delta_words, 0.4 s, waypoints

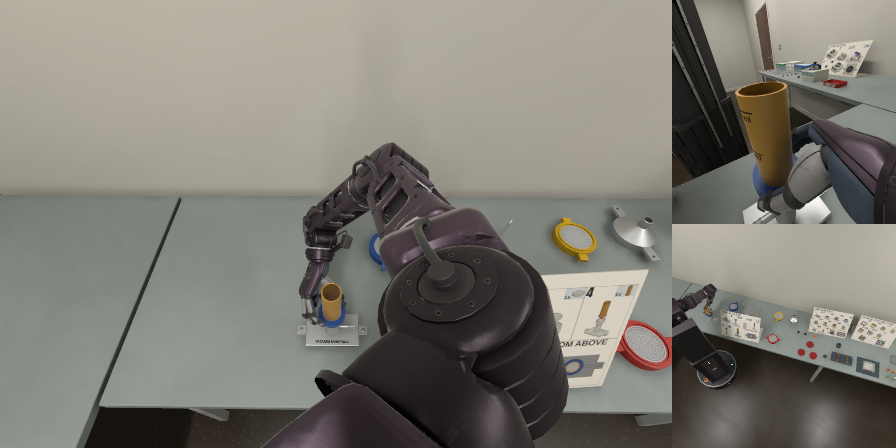R -14 674 267, 47 70 -54, -75 -1 -67, 53, tips 13 3 105, 21 68 105, 5 69 105, -8 34 48, -18 35 43. Base. Head -52 53. Camera 1641, 0 80 60, 100 0 0

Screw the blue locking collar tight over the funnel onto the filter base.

R right 3 down 1 away 3 cw 47 close 15t501520499i498490499m499488498r500501499l501499500 B500500500
